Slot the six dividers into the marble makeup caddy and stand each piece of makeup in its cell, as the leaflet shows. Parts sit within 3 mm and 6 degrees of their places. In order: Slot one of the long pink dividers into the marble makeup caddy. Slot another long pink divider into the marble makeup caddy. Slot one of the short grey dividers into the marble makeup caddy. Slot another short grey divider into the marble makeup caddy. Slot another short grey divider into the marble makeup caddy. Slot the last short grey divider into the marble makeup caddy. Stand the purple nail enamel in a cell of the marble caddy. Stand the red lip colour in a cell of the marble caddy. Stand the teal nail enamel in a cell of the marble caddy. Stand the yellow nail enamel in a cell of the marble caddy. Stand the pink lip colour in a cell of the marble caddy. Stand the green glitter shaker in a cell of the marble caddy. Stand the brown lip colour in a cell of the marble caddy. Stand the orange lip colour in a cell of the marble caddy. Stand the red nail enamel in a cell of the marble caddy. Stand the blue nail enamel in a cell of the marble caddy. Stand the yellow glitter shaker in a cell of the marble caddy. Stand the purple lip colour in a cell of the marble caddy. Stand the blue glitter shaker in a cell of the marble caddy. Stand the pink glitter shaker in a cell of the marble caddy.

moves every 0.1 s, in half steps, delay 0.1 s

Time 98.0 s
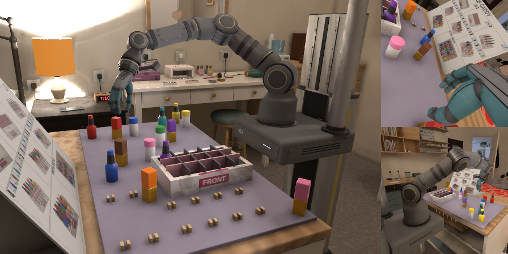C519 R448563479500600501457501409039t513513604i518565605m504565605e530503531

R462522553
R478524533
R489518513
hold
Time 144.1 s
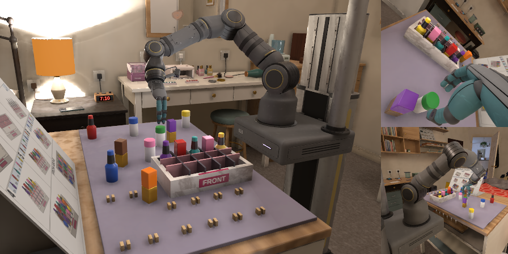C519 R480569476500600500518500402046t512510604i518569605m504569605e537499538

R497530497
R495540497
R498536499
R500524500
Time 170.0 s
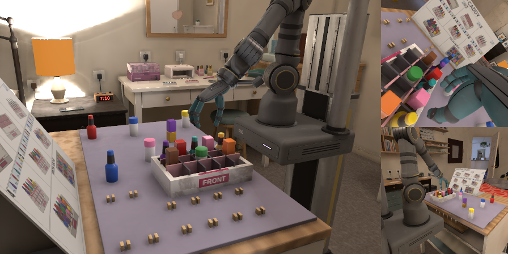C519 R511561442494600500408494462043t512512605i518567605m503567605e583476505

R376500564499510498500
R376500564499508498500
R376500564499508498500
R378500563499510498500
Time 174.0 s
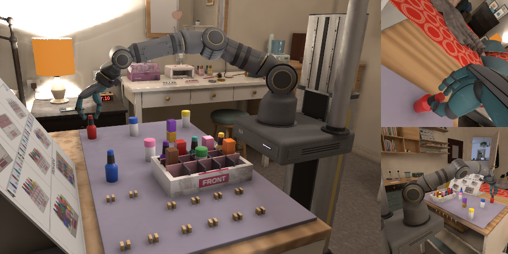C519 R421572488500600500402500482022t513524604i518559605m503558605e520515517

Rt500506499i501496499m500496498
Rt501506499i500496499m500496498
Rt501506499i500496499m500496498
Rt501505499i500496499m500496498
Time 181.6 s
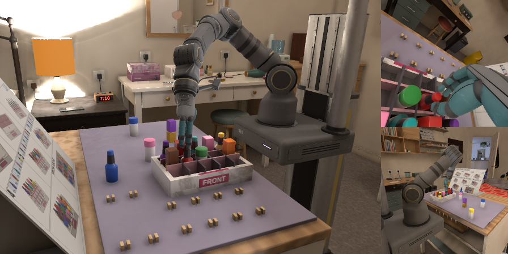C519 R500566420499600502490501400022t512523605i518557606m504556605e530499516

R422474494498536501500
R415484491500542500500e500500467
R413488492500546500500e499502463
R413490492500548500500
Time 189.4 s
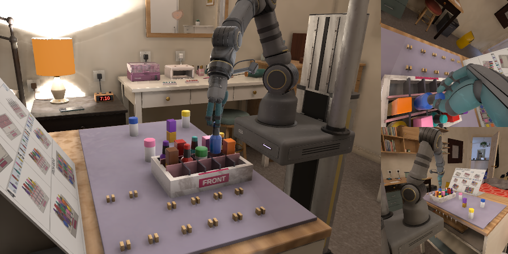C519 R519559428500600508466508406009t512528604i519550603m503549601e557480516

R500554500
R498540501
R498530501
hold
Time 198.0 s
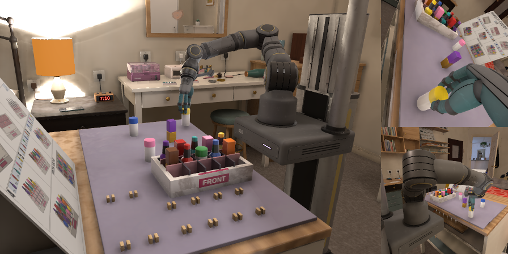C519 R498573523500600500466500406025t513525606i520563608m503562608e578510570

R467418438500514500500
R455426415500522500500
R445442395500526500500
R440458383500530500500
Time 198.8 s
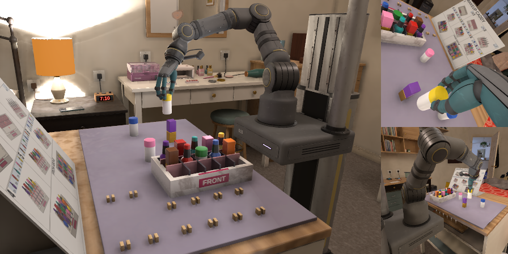C519 R482554492501600500442501419025t513525606i520564608m503562608e563493553

R442492375501532502500
R451492370501532502500
R473488368499532502500
R496486367499532502500
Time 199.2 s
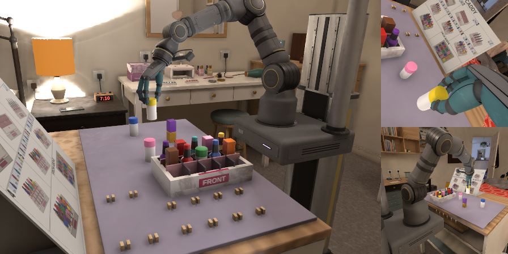C519 R473553470501600501428501431025t513525606i520564608m503562608e553486534

R529486374499532502500
R558486383501532502500
R585486401501530502500
R604486415501530502500
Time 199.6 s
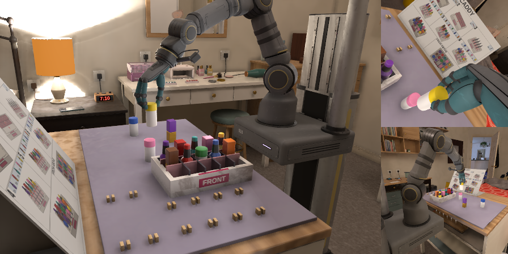C519 R478551448501600500416501446025t513525606i520564608m503562608e554481516

R616490432501532502500
R621490441500532500500
R625490450500532500500
R626490452500530500500
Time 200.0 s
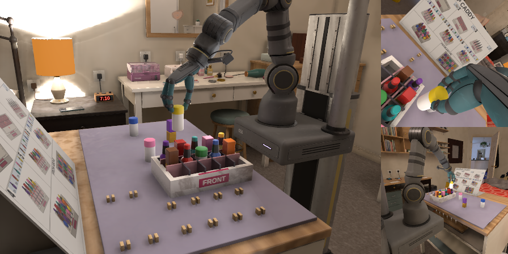C519 R498549436500600500408500462025t513525606i520564608m503562608e567477506

R628492454500530500500
R626492454500526500500
R615494459499520498500
R600500465499514498500
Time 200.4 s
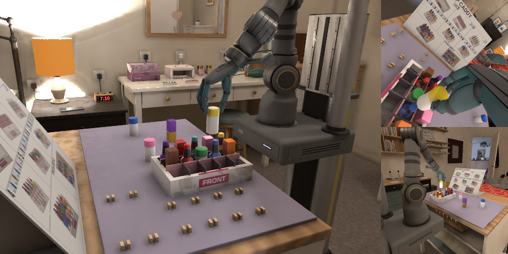C519 R520548428499600500402499478025t513525606i520564608m503562608e576476504

R572510475
R545520484
R519518493
hold
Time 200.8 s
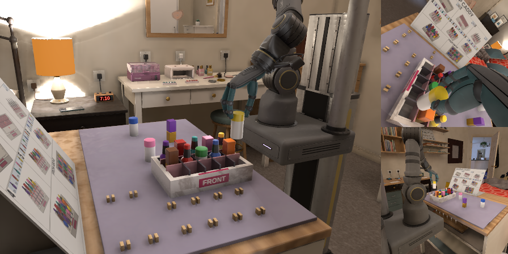C519 R533550424500600500402500483025t513525606i520564608m503562608e575476503

hold
R498500501
hold
R498502501
R501514502498500501500
R501530504496500501500
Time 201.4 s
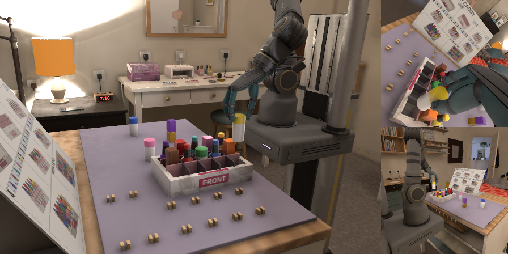C519 R533551423500600500402500482025t513525606i520564608m503562608e574476503

R502550506e469506494
R501562504499500502500
R501570502
R500570500498500501500
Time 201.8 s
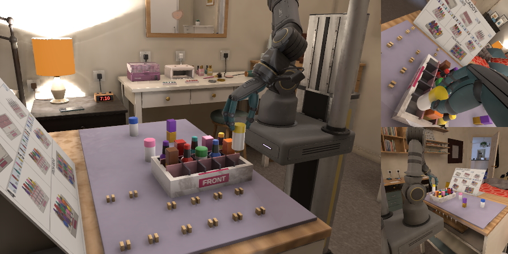C519 R533558424499600499402499483025t513525606i520564608m503562608e570477502

R500564500
R499556502
R499542502
R499530502
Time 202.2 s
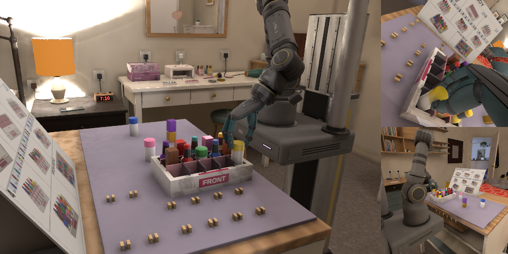C519 R534569424499600498402499483025t513525606i520564608m503562608e561480498

R499516502
hold
R499502502500500500500
hold
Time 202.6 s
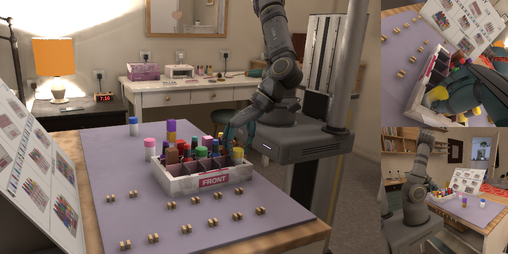C519 R534573424499600498402498482025t513525606i520564608m503562608e559481496

hold
R498502501t499496500i500502500m500503500
Rt500497500i500503500
Rt500497500i500503500m500504500
Rt500497500i500501500m500503500
Rt499498499i499502499m500502499
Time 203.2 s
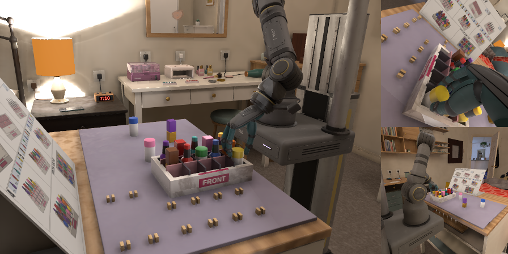C519 R534573424499600498402499482031t513522606i520566608m503565608e559481496

Rm500502499
Rt499499499i499502499m500502499
Ri499502499
Ri499502499m501502499
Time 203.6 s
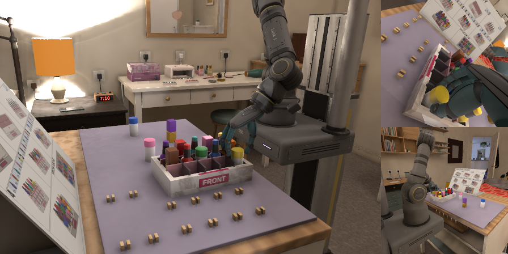C519 R534573424499600498402499482036t512520605i518568606m503568607e559481496

hold
Ri500500499
Ri500499500m500499499
Ri500498500
R499496502t501493500i500497500m500497499
R499482502
R499462502
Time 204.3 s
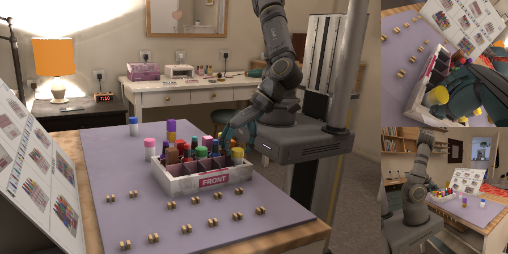C519 R534573424499600498402499482038t512517605i518567605m504567605e559481496

R495432503500508500500
R491412506500516500500
R484402517500528500500
R474408528502538499500
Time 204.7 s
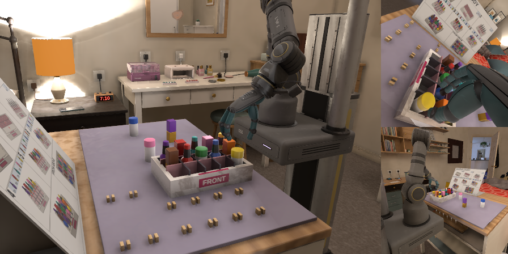C519 R533562424499600498401498488041t513513605i518566605m504566605e565478500

R458434544501544498500
R444464560501546498500
R432494572499546498500
R432510578500546500500
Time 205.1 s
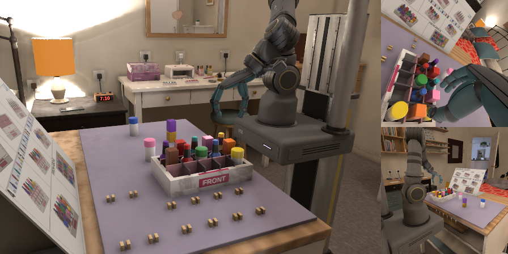C519 R526551432499600499401499513041t513513605i518566605m504566605e572477503

R432520580502546499500
R435522581502546499500
R437522581502546499500
R437522583500546500500
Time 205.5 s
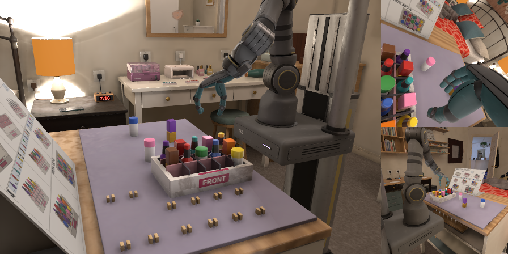C519 R514554446500600499408500540041t513513605i518566605m504566605e571477504

R438520585502546499500e465506509
R438520585502546499500
R440520584502546499500
R440520584500546500500
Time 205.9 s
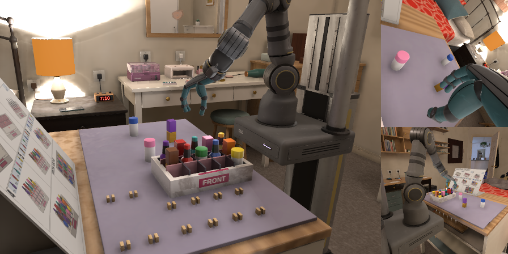C519 R504558460500600500423500563041t513513605i518566605m504566605e566478505

R442520586500546500500
R440520586500544500500
R441522584502538499500
R446526576502528499500
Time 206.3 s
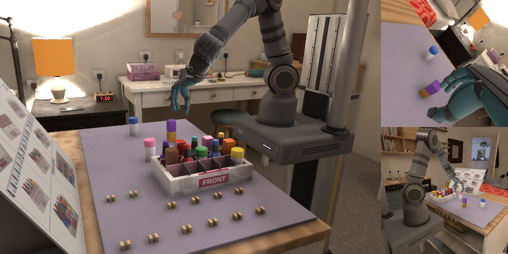C519 R494561475500600499443500582041t513513605i518566605m504566605e559479507

R460530558500516500500
R474530536
R488522518
hold
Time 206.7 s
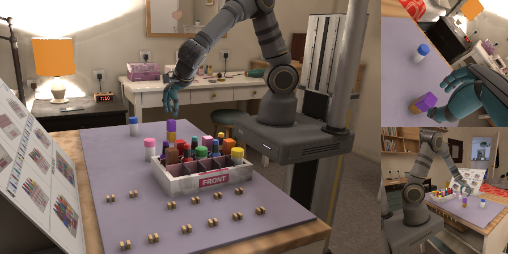C519 R487566484500600500451501587041t513513605i518566605m504566605e554481508

hold
hold
R502514499500502500500
R501528498500504500500
R501536498e471512501
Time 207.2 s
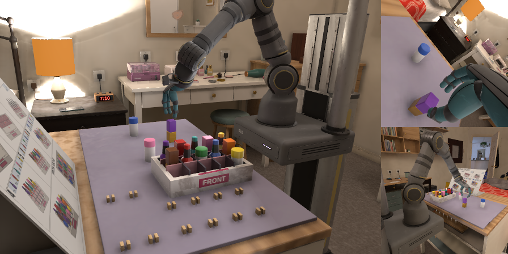C519 R487568484500600500451500587041t513513605i518566605m504566605e553482509

R499534498
R500522500
hold
hold
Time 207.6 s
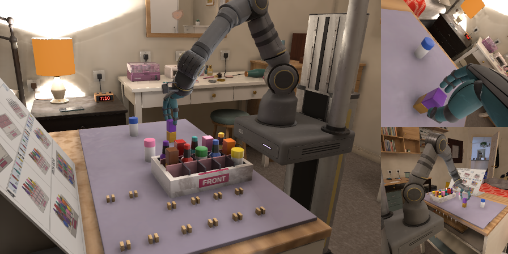C519 R487573484500600500452500588041t513513605i518566605m504566605e548484509

hold
Rt501507500i500497500m500497500
Rt500504501i501498501m499498501
Rt500505501i501498501m499498501
Rt500505500i501498501m499498501
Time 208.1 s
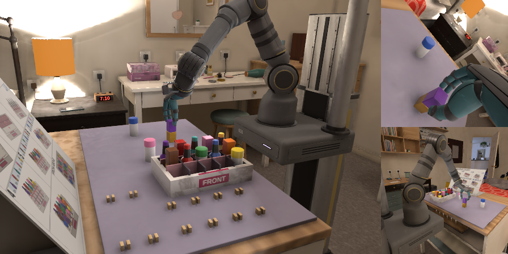C519 R487574484500600500452500588035t513517605i518564606m503564605e548484509

Rt500507500
Rt500507500i500498501m500498501
Rt501506499i500498500m500498500
Rt501507499i500498500m500498500
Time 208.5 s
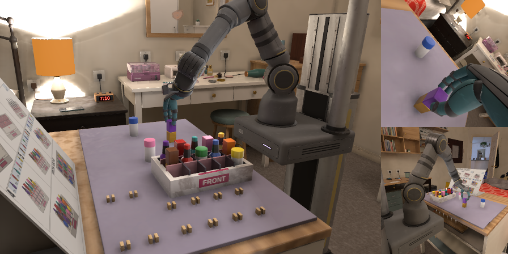C519 R487574484500600500452500588027t513523605i519563607m503562607e548484509

Rt501506499i500497500m500497500
Rt500507499
Rt500507498i500498500
R500500500t499507498i500497500m501498500
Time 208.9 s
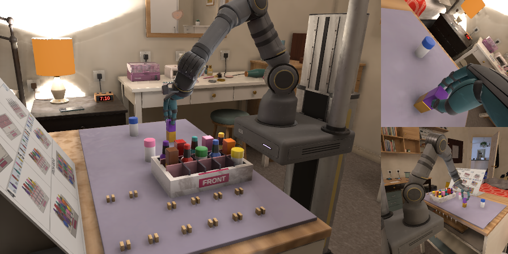C519 R487574484500600500452500588022t514527605i519562607m503561607e548484509

Rt499507498
R500498500
R499484498m500497500
R502468491500498500500
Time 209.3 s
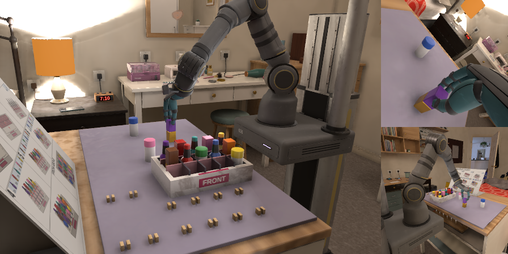C519 R487574484500600500452500588022t513528605i519562608m503562608e548484509

R505452474500490500500
R512446453500480500500
R515452438500468500500
R518460433500460500500
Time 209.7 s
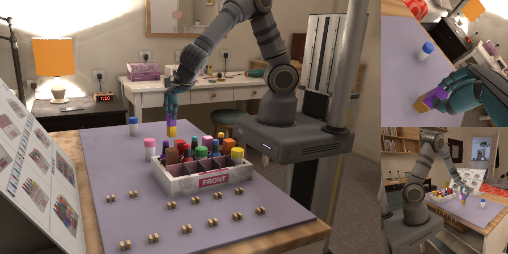C519 R488567480500600500448500585022t513528605i519562608m503562608e552482508

R518468433500456500500
R518468433500456500500
R518470433500456500500
R517470431500456500500
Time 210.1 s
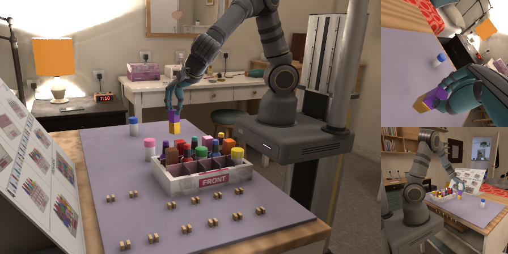C519 R491561469500600500429500570022t513528605i519562608m503562608e557480506

R518470433500456500500
R517468431500454500500
R518468433500454500500
R517468431500454500500
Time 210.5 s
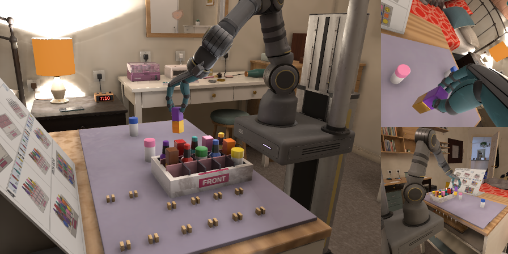C519 R495556457500600500413500549022t513528605i519562608m503562608e561479505

R518470433500456500500e504500501
R518470433499456498500
R516470434498456499500
R517470431498454501500
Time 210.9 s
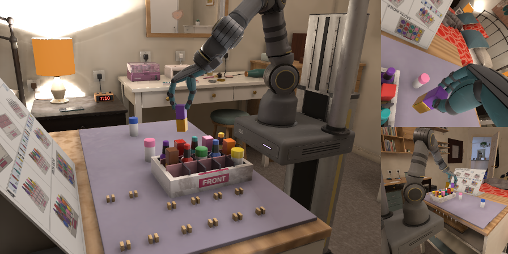C519 R498550445500600501403500524022t513528605i519562608m503562608e562478505

R518470433498454501500
R518470433500456500500
R517472431500456500500
R517474431500456500500
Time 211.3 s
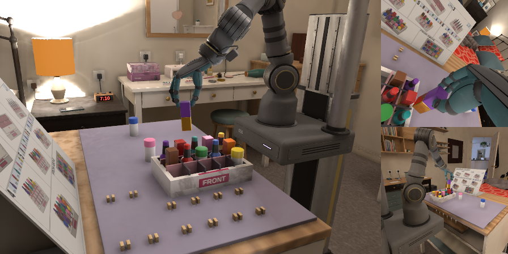C519 R501545433500600500400500497022t513528605i519562608m503562608e562479504

R516480429498454501500
R518486429498456499500e461516492
R518506429499462498500
R518524433500470500500
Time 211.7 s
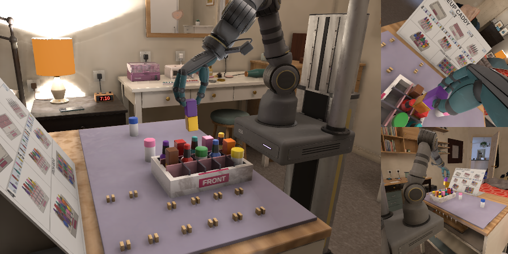C519 R504541421499600500404500470022t513528605i519562608m503562608e557480503

R512536451500482500500
R507536473
R502526491
hold
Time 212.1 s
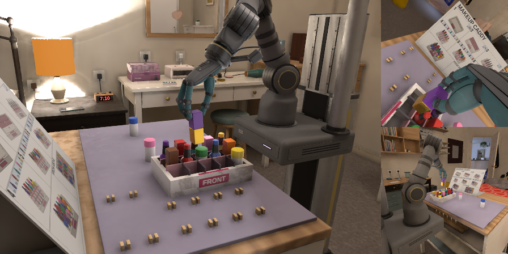C519 R507546411500600501409500458022t513528605i519562608m503562608e550484499

hold
R499500502498500501500
hold
hold
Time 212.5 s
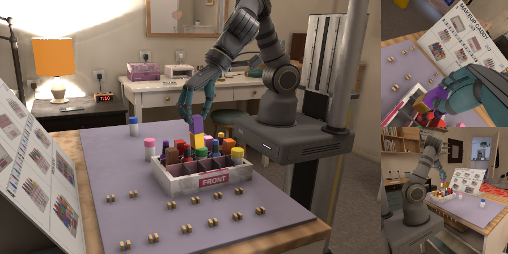C519 R507548411500600500409500458022t513528605i519562608m503562608e550484499

R498498501
R498500501
R501514502500500506500
R501530502500502515500
R501550502498502517500
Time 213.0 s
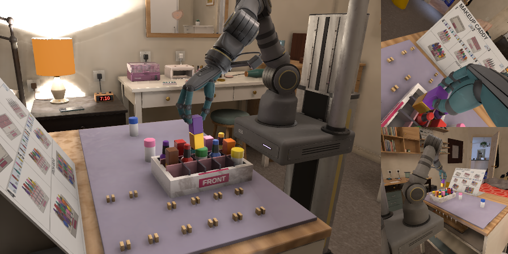C519 R507549411499600500409499458022t513528605i519562608m503562608e550484499

R501562502499502513500
R501570502
R501570502499500502500
R501564502
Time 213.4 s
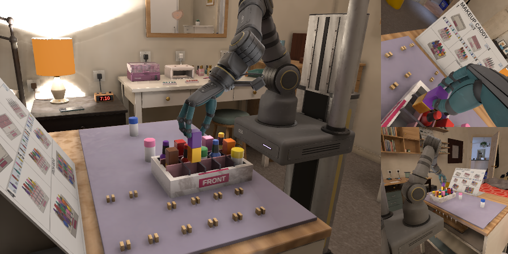C519 R507558411491600499409492459022t513528605i519562608m503562608e550485496

R499554502e478516487
R499542502
R498530501
R500518500
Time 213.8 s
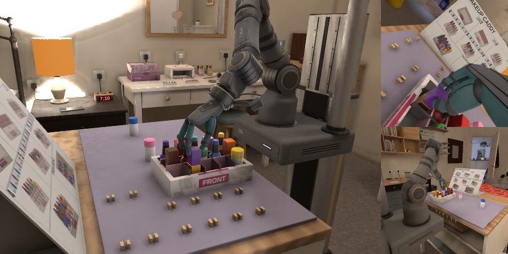C519 R507569411491600499409491459022t513528605i519562608m503562608e547488493

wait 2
R499502502
hold
Rt499497500i500502500m500503500
Rt500497500
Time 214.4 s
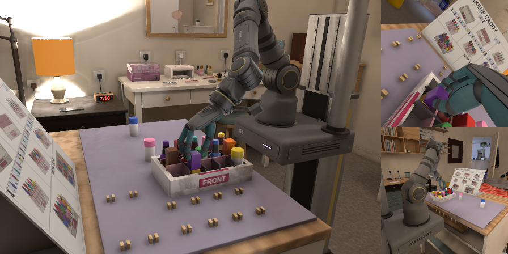C519 R507571411490600499409491459022t512528605i519562608m503562608e546488493

Ri500503500m500503500
Rt500497500i500501500
Rt499497500i499502500
Ri499502500m500502500
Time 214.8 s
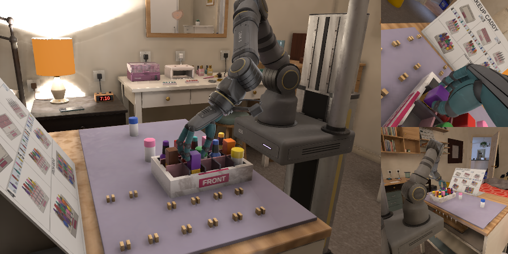C519 R507571411491600499409491459028t512525605i519565608m503566608e546488493

hold
Ri499502499m500502499
Rm500502499
Ri500502499
hold
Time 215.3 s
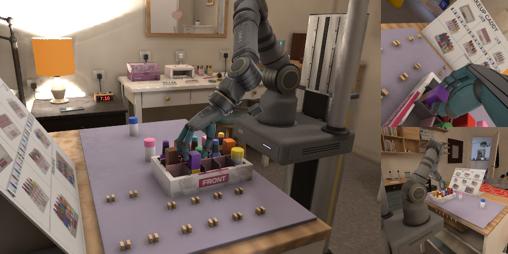C519 R507571411491600499409491459033t511523605i518568607m503569607e546488493

Ri500502499m501500499
hold
Ri500500499
R498496501t501490500i500496500m500497499
R499482502t501487500i500499500m500500499
R495464505i500501500
